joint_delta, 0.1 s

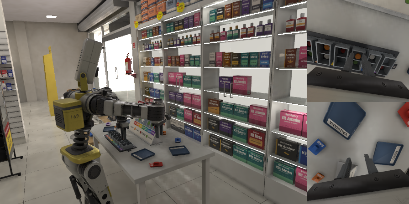R joints 80 70 -86 117 -95 87 -58, 379 -301 101, 0 0 -100, -97 -25 0, 40. L joints 90 8 -109 113 -98 73 -89, 293 -24 42, 0 0 -100, -26 -97 0, 25. Torso joints 472. Base. Camera -534 -1210 589, 68 71 -20, 71 -70 -5

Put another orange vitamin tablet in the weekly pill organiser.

L500499500500500500501525 B500500500
